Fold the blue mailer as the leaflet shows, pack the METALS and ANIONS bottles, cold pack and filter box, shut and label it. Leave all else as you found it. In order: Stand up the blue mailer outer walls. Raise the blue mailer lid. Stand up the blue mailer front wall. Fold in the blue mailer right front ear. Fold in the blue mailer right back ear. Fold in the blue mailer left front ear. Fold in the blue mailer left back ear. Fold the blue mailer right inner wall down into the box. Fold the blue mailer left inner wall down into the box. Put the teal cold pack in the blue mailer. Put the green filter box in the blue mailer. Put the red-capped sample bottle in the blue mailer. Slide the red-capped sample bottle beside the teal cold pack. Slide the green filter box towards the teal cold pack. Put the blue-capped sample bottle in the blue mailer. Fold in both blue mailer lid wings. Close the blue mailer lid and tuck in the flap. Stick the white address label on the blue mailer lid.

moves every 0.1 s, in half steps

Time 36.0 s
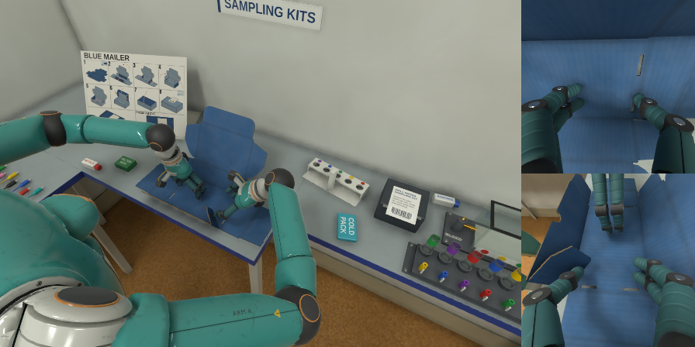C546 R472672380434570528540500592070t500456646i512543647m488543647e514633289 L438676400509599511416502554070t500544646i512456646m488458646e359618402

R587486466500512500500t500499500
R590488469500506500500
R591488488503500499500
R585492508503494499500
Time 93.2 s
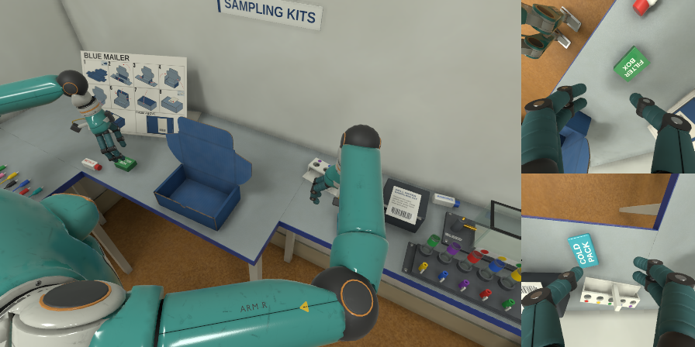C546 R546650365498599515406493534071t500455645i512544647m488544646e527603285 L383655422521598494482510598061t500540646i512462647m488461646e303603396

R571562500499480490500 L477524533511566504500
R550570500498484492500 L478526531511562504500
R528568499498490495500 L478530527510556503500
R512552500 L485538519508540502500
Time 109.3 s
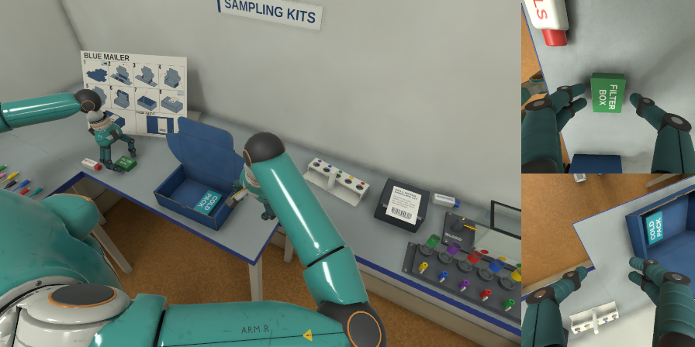C546 R494643357489596524431475568059t500461645i512538647m488537646e527605276 L377675431513599493545500589062t500540646i512461647m488461646e306611396

L500510500
L498510499
L498510499
L500500500
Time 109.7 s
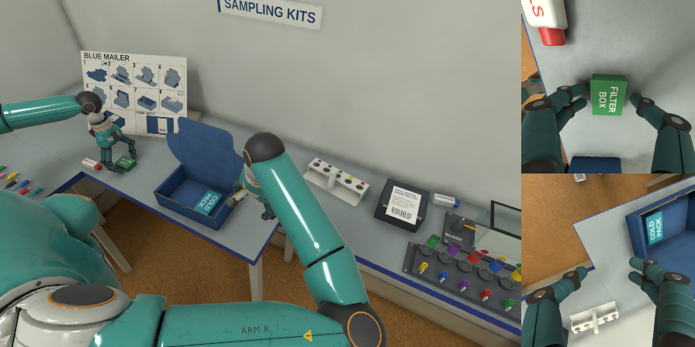C546 R494643356489596524431475568059t500461645i512538647m488537646e527605276 L377676430513599493545500589062t500540646i512461647m488461646e306612396

hold
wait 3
Li500501499
hold
L500492500
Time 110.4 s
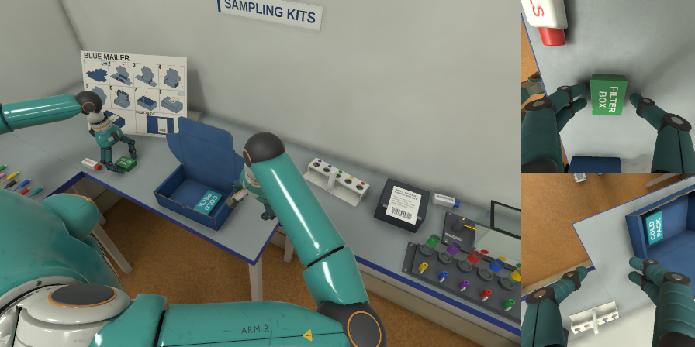C546 R494643357489596524431475568059t500461645i512538647m488537646e527605276 L377676431513599493545500589061t500540646i512462646m488461646e306612396

L498480499500498500500
L500472500500490500500
L500472500499478502500i500499501
L500480500498458504500
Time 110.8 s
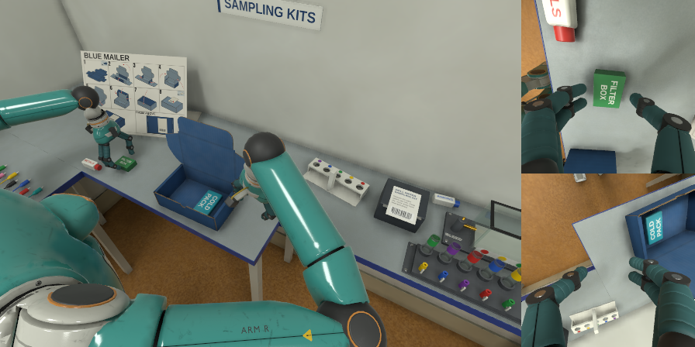C546 R494643357489596524431475568059t500461645i512538647m488537646e527605276 L377671430513599494537501593061t500540646i512461646m488461646e305609396

L500488500498442504500
L499494497497434505500
L498496499495432504500
L500498500495432504500
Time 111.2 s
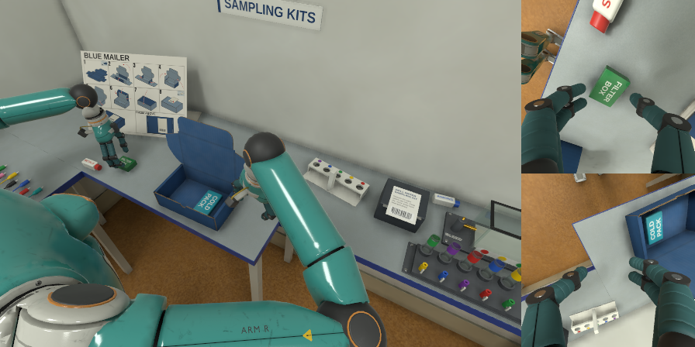C546 R494643357489596524431475568059t500461645i512538647m488537646e527605276 L376669430511599498490503599062t500540646i512461647m488461646e304609396

L501498498497432505500
L501496498497430505500
L500496500497432505500
L500496500497432505500
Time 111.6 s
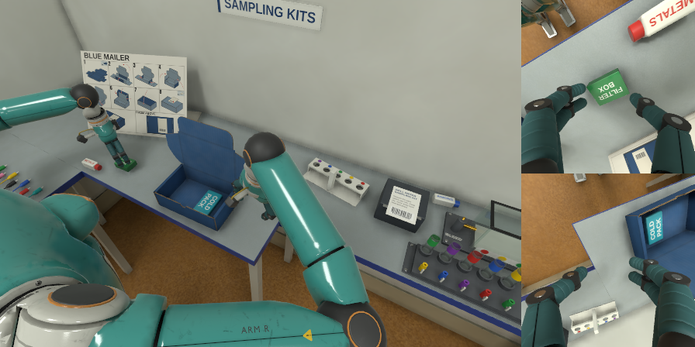C546 R494643357489596524431475568059t500461645i512538647m488537646e527605276 L376668430507600501441504581062t500540646i512461647m488461646e306610396

L500496500495430504500
L500496500495432504500
L500498500497432505500
L500502500497436505500
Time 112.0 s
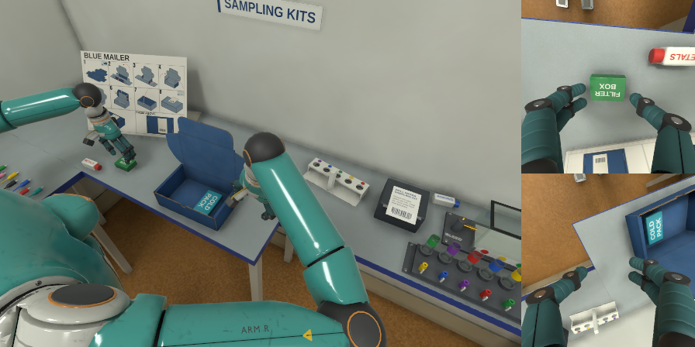C546 R494643357489596524431475568059t500461645i512538647m488537646e527605276 L376668430503600501409502541062t500540646i512461647m488461646e308612397

L500506500498444504500
L500510500499464502500
L500512500499482502500
L500508500
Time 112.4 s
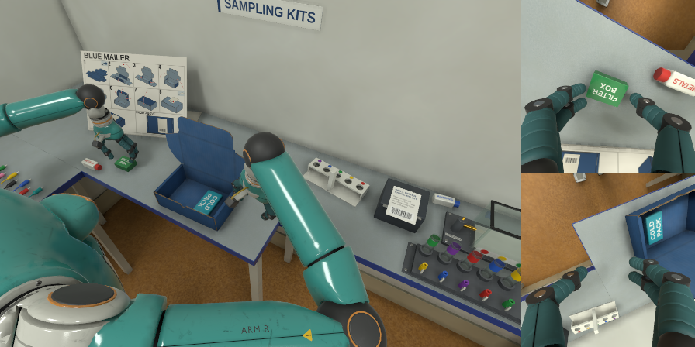C546 R494643357489596524431475568059t500461645i512538647m488537646e527605276 L376669430500600500401500512062t500540646i512461647m488461646e309614397

hold
hold
L500500500500512500500
L500500500501526498500
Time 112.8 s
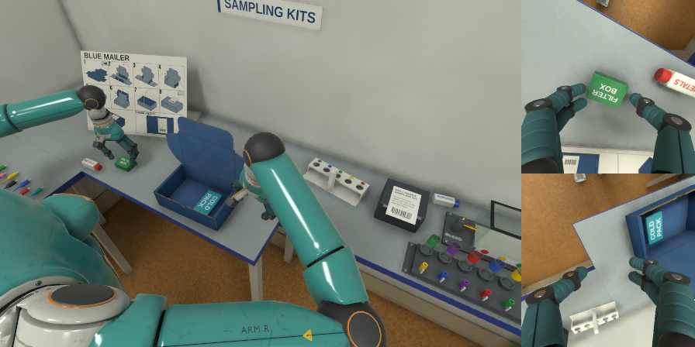C546 R494643357489596524431475568059t500461645i512538647m488537646e527605276 L376670430500600500401500513062t500540646i512461647m488461646e309614397

L500498500502544496500
L500496500503560495500
L500496500503568495500
L500496500503568495500
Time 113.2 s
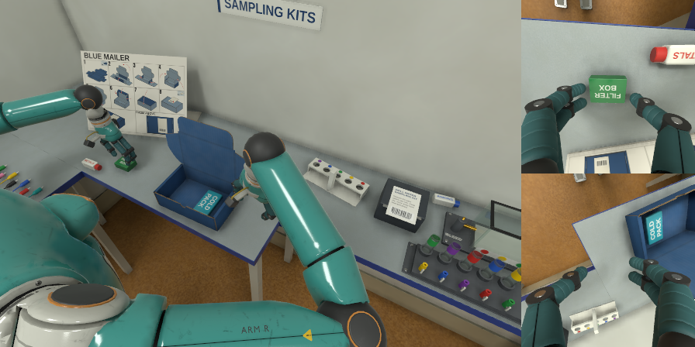C546 R494643357489596524431475568059t500461645i512538647m488537646e527605276 L376669430504600501416503554062t500540646i512461647m488461646e307612396

L499496502503568495500
L500496500503570495500
L499496502503568495500
L499496502503568495500
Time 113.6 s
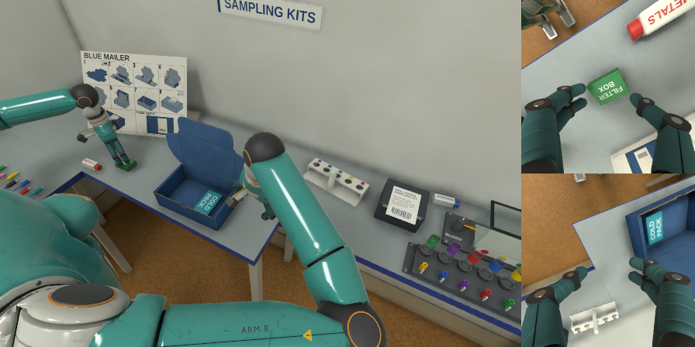C546 R494643357489596524431475568059t500461645i512538647m488537646e527605276 L376668430508600500449504586062t500540646i512461647m488461646e305610396

L502496501505570496500
L500496500505568496500
L499496502503568495500
L501498503503568495500
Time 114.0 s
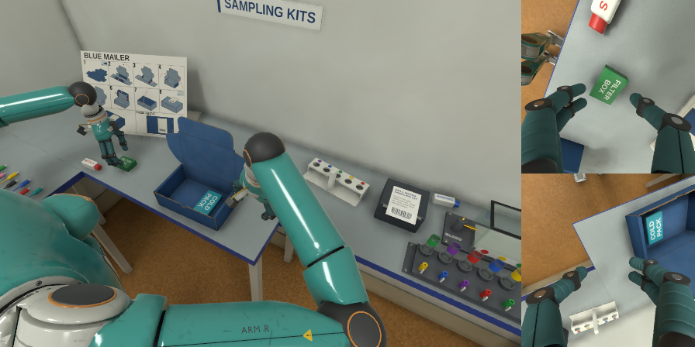C546 R494643357489596524431475568059t500461645i512538647m488537646e527605276 L376668431511599497498503600062t500540646i512461647m488461646e304608396

L502500501503564495500
L500504500502556496500
L499510502501536498500
L500514500501518498500
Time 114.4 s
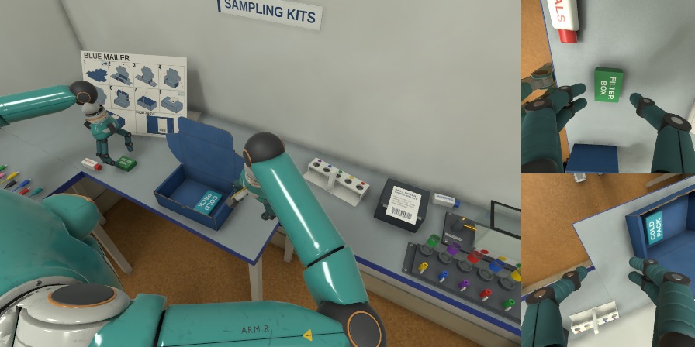C546 R494643357489596524431475568059t500461645i512538647m488537646e527605276 L376668431513599493544501590062t500540646i512461647m488461646e305608396

L500510500
hold
hold
hold
L500502500
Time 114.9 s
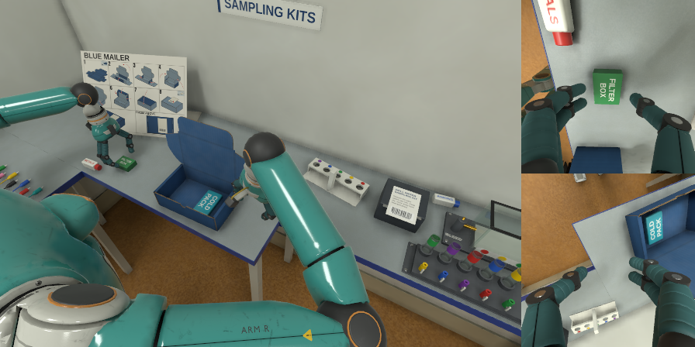C546 R494643357489596524431475568059t500461645i512538647m488537646e527605276 L377670431513599493546500589062t500540646i512461647m488461646e305609396

L500504500
L500508500
L501510498
L501510498
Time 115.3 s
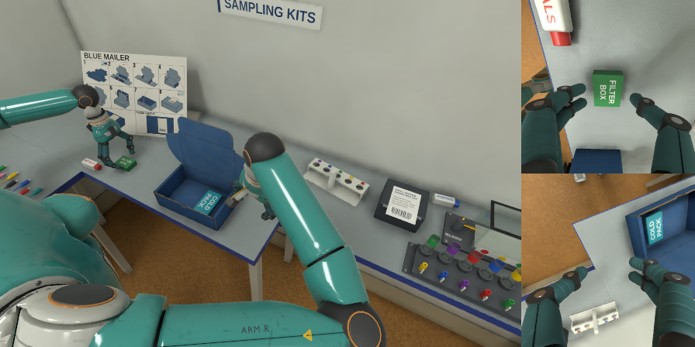C546 R494643357489596524431475568059t500461645i512538647m488537646e527605276 L377671431513599493546500589062t500540646i512461647m488461646e305610396

L501510498
L500510500
L500510500
L501510498500498500500
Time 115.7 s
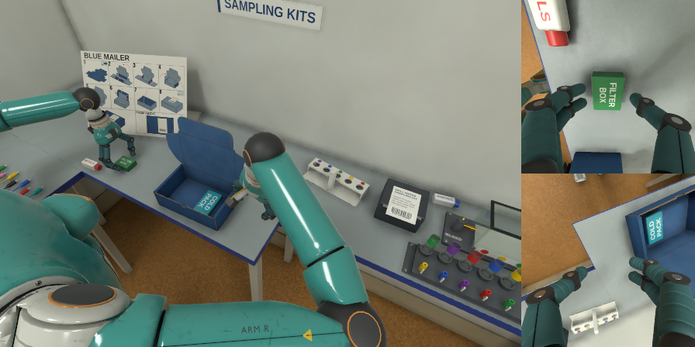C546 R494643357489596524431475568059t500461645i512538647m488537646e527605276 L377674431513599493546500589062t500540646i512461647m488461646e305611396

L501510498
L500510500
L500510500
L500510500
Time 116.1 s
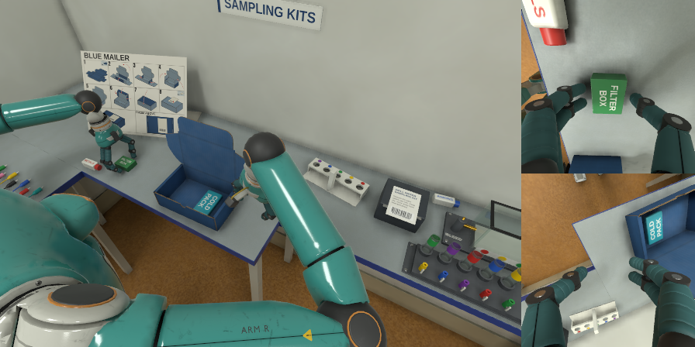C546 R494643357489596524431475568059t500461645i512538647m488537646e527605276 L377675430513599493545500589062t500540646i512461647m488461646e306612395

L500510500
L500500500
Li500501500
hold
hold
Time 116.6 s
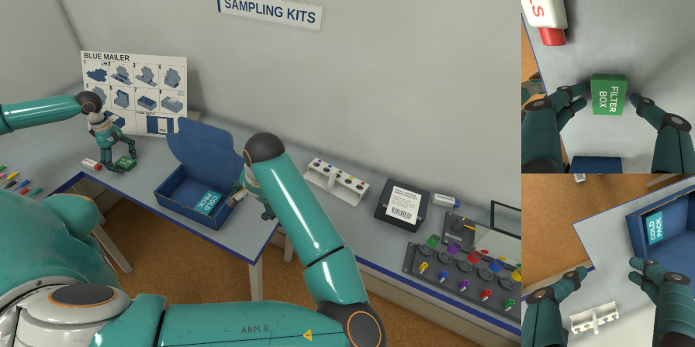C546 R494643357489596524431475568059t500461645i512538647m488537646e527605276 L377676430513599493545500589062t500540646i512461647m488461646e306612395

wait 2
L500498500
L500492500
L500482500500498500500
L500474500499488502500
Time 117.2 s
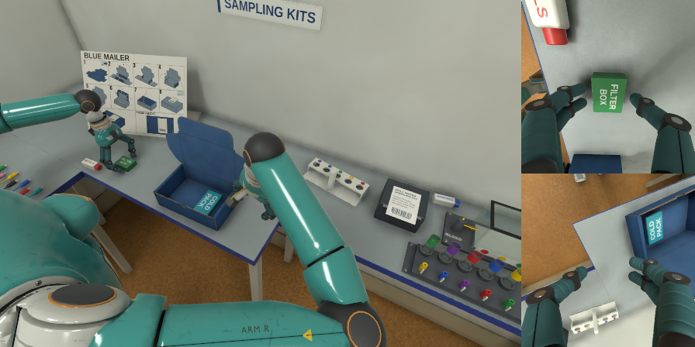C546 R494643357489596524431475568059t500461645i512538647m488537646e527605276 L377674430514599493545500589062t500540646i512461647m488461646e305611396

L500472500499476502500
L500478500498458504500
L498488499497442505500
L498494499497434505500
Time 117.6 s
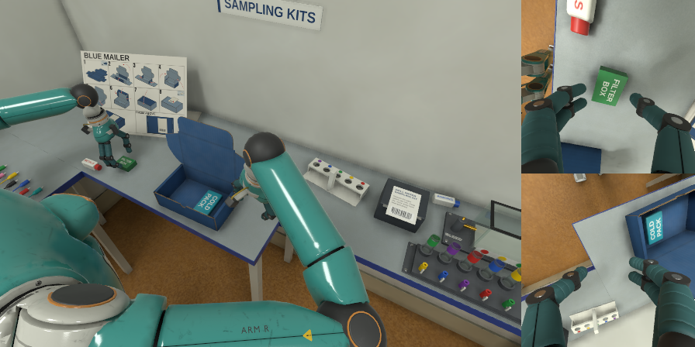C546 R494643357489596524431475568059t500461645i512538647m488537646e527605276 L377670430512599496516502599062t500540646i512461647m488461646e305609396

L500498500497432505500
L500498500497432505500
L500496500497432505500
L501496498495432504500
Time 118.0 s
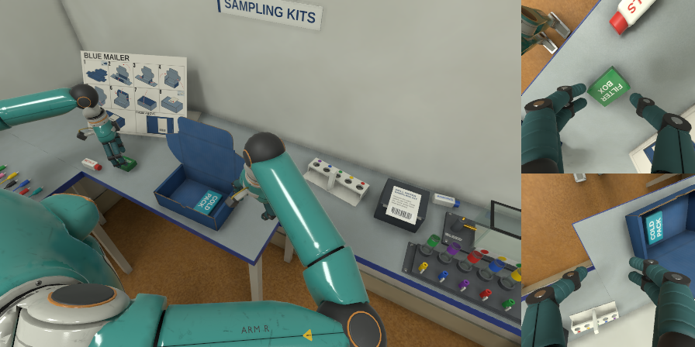C546 R494643357489596524431475568059t500461645i512538647m488537646e527605276 L376669430509600499471503596062t500540646i512461647m488461646e305610396

L500498500495430504500
L500498500497432505500
L500496500497432505500
L500496500497432505500
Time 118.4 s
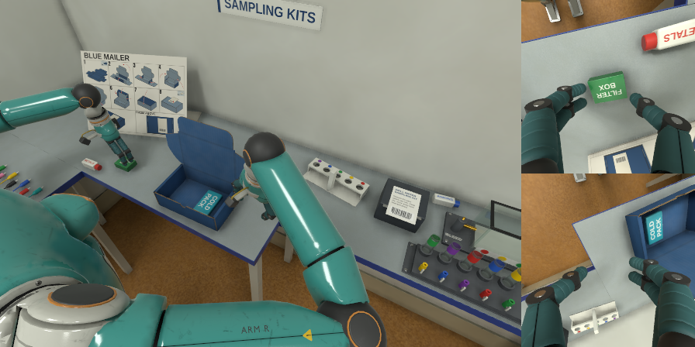C546 R494643357489596524431475568059t500461645i512538647m488537646e527605276 L376668430505600501422503563062t500540646i512461647m488461646e307612396

L500496500497432505500
L500500500497436505500
L501506503498444504500
L502510501499464502500
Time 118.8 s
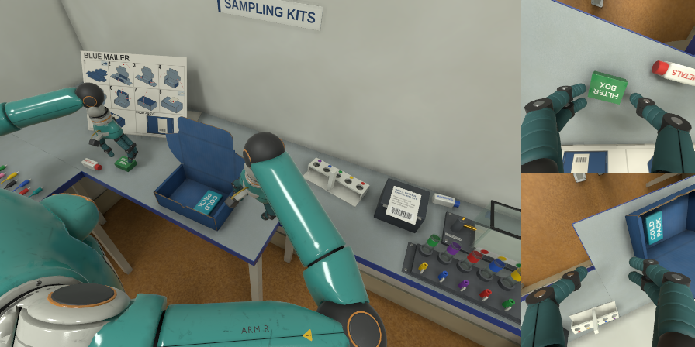C546 R494643357489596524431475568059t500461645i512538647m488537646e527605276 L376668431500600500402500520062t500540646i512461647m488461646e309614397

L500512500499482502500
L498508499
L500504500
hold
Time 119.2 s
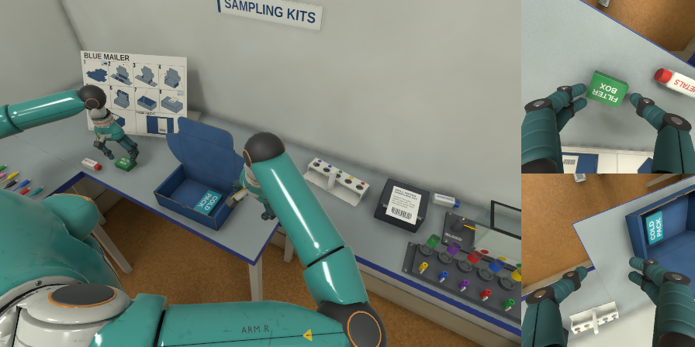C546 R494643357489596524431475568059t500461645i512538647m488537646e527605276 L376670431500600500401500512062t500540646i512461647m488461646e310615397

hold
L500500500501512498500
L500498500501526498500
L500498500502544496500
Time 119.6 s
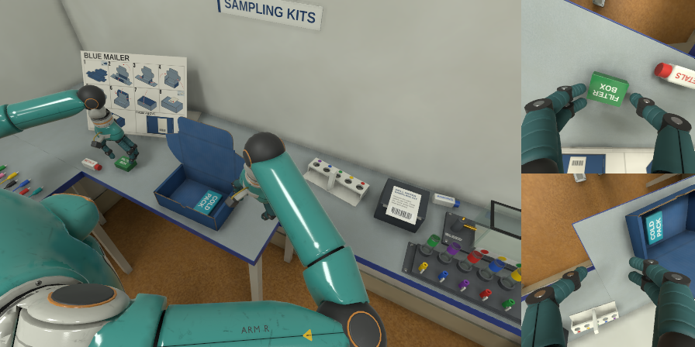C546 R494643357489596524431475568059t500461645i512538647m488537646e527605276 L376670431501600500403501526062t500540646i512461647m488461646e310615397

L500496500503558495500
L498496499503566495500
L500496500503568495500
L499496502503568495500
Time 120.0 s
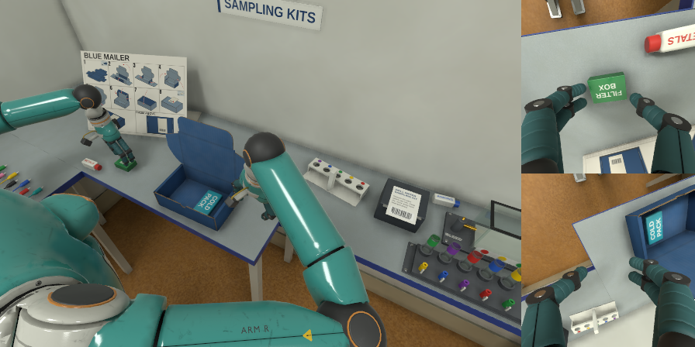C546 R494643357489596524431475568059t500461645i512538647m488537646e527605276 L376669431506600501428504569062t500540646i512461647m488461646e307612396

L499496502503570495500
L500498500503570495500
L499496502505568496500
L499496502505568496500
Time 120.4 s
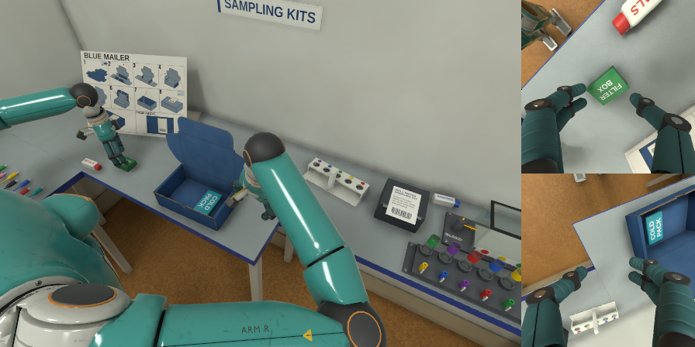C546 R494643357489596524431475568059t500461645i512538647m488537646e527605276 L376668431510600499472503596062t500540646i512461647m488461646e305610396

L502496501503568495500
L502496501503568495500
L499496502503568495500
L499500502502564496500
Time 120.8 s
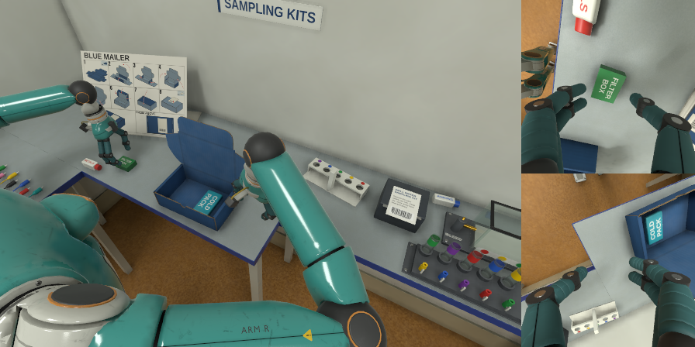C546 R494643357489596524431475568059t500461645i512538647m488537646e527605276 L376667431513599495524502597062t500540646i512461647m488461646e305609396

L501506503502554496500
L502510501502536496500
L500512500503518499500
L500510500
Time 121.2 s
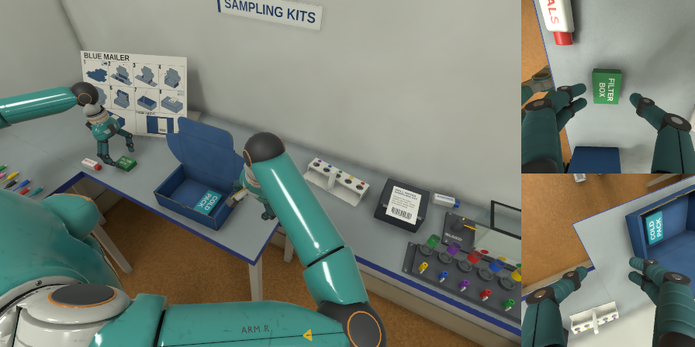C546 R494643357489596524431475568059t500461645i512538647m488537646e527605276 L377669431513599493545500589062t500540646i512461647m488461646e305609396

L500504500500502500500
hold
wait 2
L500502500
L501506498
